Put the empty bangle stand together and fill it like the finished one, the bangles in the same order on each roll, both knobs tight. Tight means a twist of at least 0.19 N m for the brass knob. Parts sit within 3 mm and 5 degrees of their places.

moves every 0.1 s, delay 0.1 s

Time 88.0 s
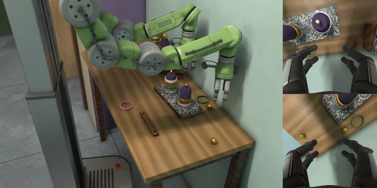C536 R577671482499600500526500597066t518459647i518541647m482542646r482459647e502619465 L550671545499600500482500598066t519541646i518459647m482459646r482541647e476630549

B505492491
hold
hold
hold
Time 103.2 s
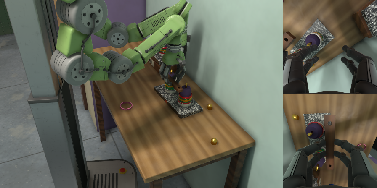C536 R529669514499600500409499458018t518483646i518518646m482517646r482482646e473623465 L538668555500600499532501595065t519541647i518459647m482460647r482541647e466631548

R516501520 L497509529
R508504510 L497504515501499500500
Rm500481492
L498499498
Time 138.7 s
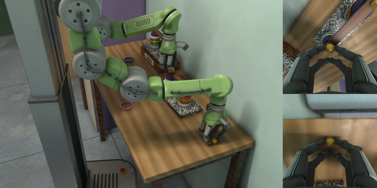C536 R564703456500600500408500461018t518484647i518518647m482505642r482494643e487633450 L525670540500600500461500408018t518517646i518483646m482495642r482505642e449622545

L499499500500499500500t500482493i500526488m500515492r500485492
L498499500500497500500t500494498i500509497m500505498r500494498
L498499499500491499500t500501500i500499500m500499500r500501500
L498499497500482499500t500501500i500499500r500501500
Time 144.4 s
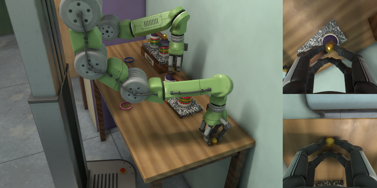C536 R564703456500600500408500461018t518484647i518518647m482505642r482494643e487635450 L533670537500600500536500593018t518516647i518482647m482494643r482505643e457621544

L491500494500557500500e496501500
L490500496500557500500e495501500
L489499498500558500500t500483492i500523490m500511494r500489494e494500501
L489500500500558500500t500483493r500490495e493501501
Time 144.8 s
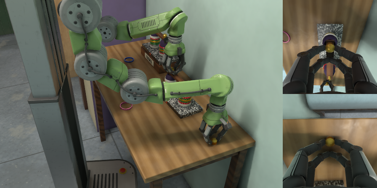C536 R564703456500600500408500461018t518484647i518518647m482505642r482494643e487636450 L530670534500600500595500532018t518517647i518483647m482494643r482505643e455622544

L490500502500557500500m500511495e494502501
L490499504500557500500i500524489m500512494r500489494e494502501
L491499506500558500500t500482492i500524490e494500501
L493500507500558500500e495500501
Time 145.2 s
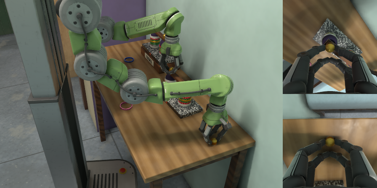C536 R564703456500600500408500461018t518484647i518518647m482505642r482494643e487636450 L526670534500600499585500447018t518517647i518483647m482494643r482505643e451622545

L495500508500557500500e497501501
L496499509501557500500e498501501
L498499509500558500500e499498501
L500500509500554500500e500496501
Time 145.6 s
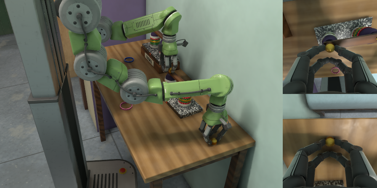C536 R564703456500600500408500461018t518484647i518518647m482505642r482494643e487636450 L524670538500600500514500401018t518517647i518483647m482494643r482505643e449622545

L500500506500534499500e500498500
hold
hold
L499499500500500500500
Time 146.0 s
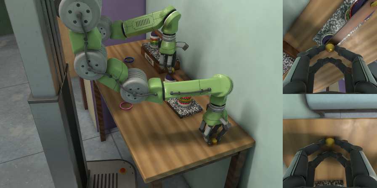C536 R564703456500600500408500461018t518484647i518518647m482505642r482494643e487635450 L525670540500600500463500407018t518517647i518483647m482494643r482505643e449621545

hold
Lt500486495i500519493m500509496r500491496
L499499500500499500500t500495499i500507498m500503499r500497499
L499499500500497500500t500501500i500499500m500499500r500501500
L499500499500491500500t500501500i500499500m500499500r500501500
L498500497500482500500t500501500i500498500m500498500r500502500
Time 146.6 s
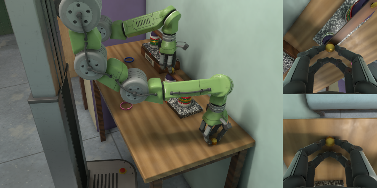C536 R564703456500600500408500461018t518484647i518518647m482505642r482494643e487635450 L525670540500600500465500407020t518518647i518482647m482493644r482506643e449621545

L498500494500466500500t500502500i500498500m500498500r500502500
L499499492500451500500t500505499i500495499m500492500r500508500
L501499492500444500500t500507499i500494499m500489502r500513502
L502500492500443500500t500503500i500497500m500488503r500513503
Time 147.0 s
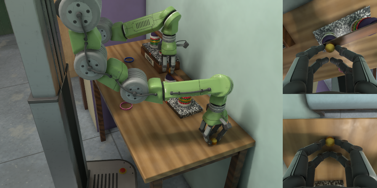C536 R564703456500600500408500461018t518484647i518518647m482505642r482494643e487635450 L524670538500600500513500401027t518521647i518479647m482489643r482509643e449624545

L504500493500443500500i500499500r500510503
L505499494500443500500i500501500m500495501
L506499495500443500500t500499500r500503501
L507500497500443500500m500498500e511503498
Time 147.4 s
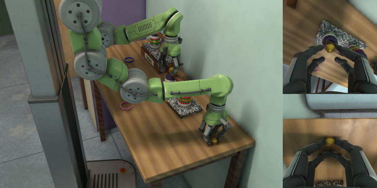C536 R564703456500600500408500461018t518484647i518518647m482505642r482494643e487635450 L526670535500600500584500446033t518525647i518475647m482478646r482522646e453629544

L508500499500443500500e510500499
L507499501500443500500r500501500e509499499
L506499503500443500500e507499500
L507499504500443500500e507500500
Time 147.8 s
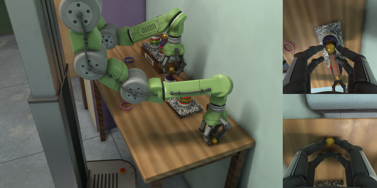C536 R564703456500600500408500461018t518484647i518518647m482505642r482494643e487635450 L530671534500600500595500530032t518524647i518476647m482476646r482523647e457630544

L505500506500444500500e507501500
L504499508500443500500e504500501
L502499508500443500500e502499501
L501499509500443500500e500500501
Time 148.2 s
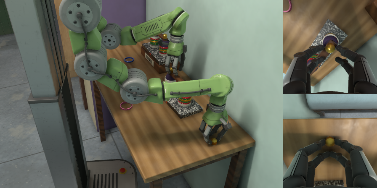C536 R564703456500600500408500461018t518484647i518518647m482505642r482494643e487635450 L533670537500600500539500592032t518524647i518476647m482476646r482524647e459630544

L499500509501443500500e499501501
L497500508501443500500e498501501
L495499508500443500500e496500501
L493499507500443500500e495501501
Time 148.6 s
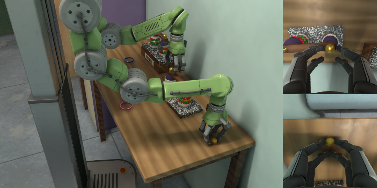C536 R564703456500600500408500461018t518484647i518518647m482505642r482494643e487635450 L533671540500600500455500589032t518524647i518476647m482476646r482524647e459630545

L492499505500443500500e494502501
L491500503500447500500e493500501
L494499502500467500500
L498500501500489500500
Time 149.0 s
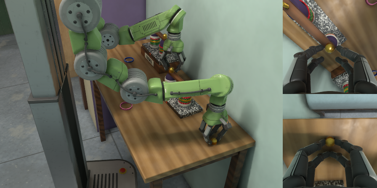C536 R564703456500600500408500461018t518484647i518518647m482505642r482494643e487635450 L530670543500600500403500526032t518524647i518476647m482476646r482524647e456630545

L499500500
hold
Lt500496500i500503500m500502501r500497500
Lt500490500i500508500m500508501r500491500
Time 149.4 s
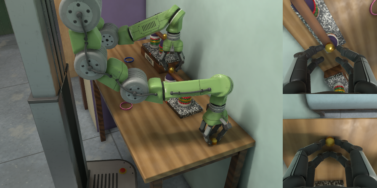C536 R564703456500600500408500461018t518484647i518518647m482505642r482494643e487635450 L530670543500600500401500516032t518524647i518476647m482476646r482524647e456630545

L500499500t500488500i500512500m500512500r500488500
L500499500500501500500t500495498i500507498m500507498r500493498
Lt500483492i500523490m500521490r500479490
L500500500500501500500t500472484i500538477m500533479r500467479
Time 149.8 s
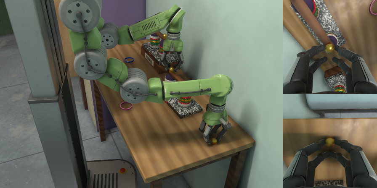C536 R564703456500600500408500461018t518484647i518518647m482505642r482494643e487635450 L530670543500600500401500517022t518518648i518481647m482486646r482513646e456630545

L500499500500502499500t500468481i500543472m500534476r500466476
L500499500500503499500t500468481i500543472m500529480r500472480
L500498500500504500500t500466480i500545471m500531479r500470479
L501498499500508500500
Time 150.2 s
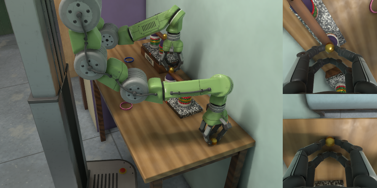C536 R564703456500600500408500461018t518484647i518518647m482505642r482494643e487635450 L530671543500600500402500520018t518516646i518482646m482495641r482504641e456630545

L502498499500516500500i500545470
L504498497500533500500
L506498495500548499500
L505499493499555499500
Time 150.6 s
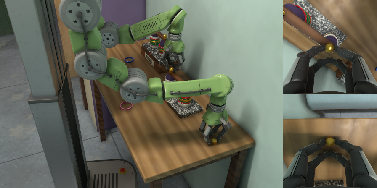C536 R564703456500600500408500461018t518484647i518518647m482505642r482494643e487635450 L531671542500600501417499555017t518516646i518483646m482495641r482505641e457629545

L504499492500556500500
Re501501500 L503498491500556500500e503487499
Re501502500 L501498491500556500500e501486499
L499499491500556500500
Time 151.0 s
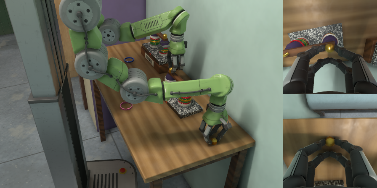C536 R564703456500600500408500461018t518484647i518518647m482505642r482494643e487635450 L533671539500600500487500599017t518516646i518483646m482495641r482505641e458625545

L497499491499556500500
L495498492499556500500
L493498493500556500500e496500499
Re501499500 L492499494500556500500e495504500
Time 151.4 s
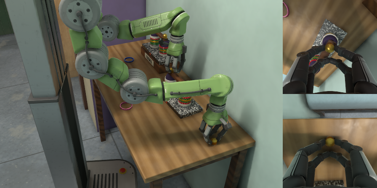C536 R564703456500600500408500461018t518484647i518518647m482505642r482494643e487636450 L532671536500600500566500575017t518516646i518483646m482495641r482505641e457620544

L491499495500556500500e495503500
L490499498500556500500e494502501
L490498499500552500500e493500501
L493499500500532500500e496498501
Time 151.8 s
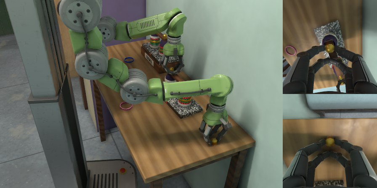C536 R564703456500600500408500461018t518484647i518518647m482505642r482494643e487636450 L529671534500600500600500500017t518516646i518483646m482495641r482505641e454622544

L497499500500511500500e499498500
hold
hold
L496498501500519500500e499502500
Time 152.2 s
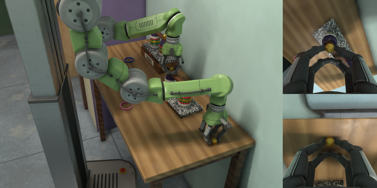C536 R564703456500600500408500461018t518484647i518518647m482505642r482494643e487635450 L528671534500600500598500481017t518516646i518483646m482495641r482505641e453621544

L493498502500538500500e496503501
L492499504500544500500e495501501
L493499505500545500500e496500501
L494498506500545500500e496499501
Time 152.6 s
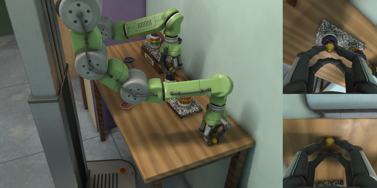C536 R564703456500600500408500461018t518484647i518518647m482505642r482494643e487636450 L526671535500600499575500434017t519516646i518483646m482495641r482505641e451622545

L495498507501546499500e497500501
L497499507501546499500e498500501
L498498507500544500500e499500500
L498498506500535500500
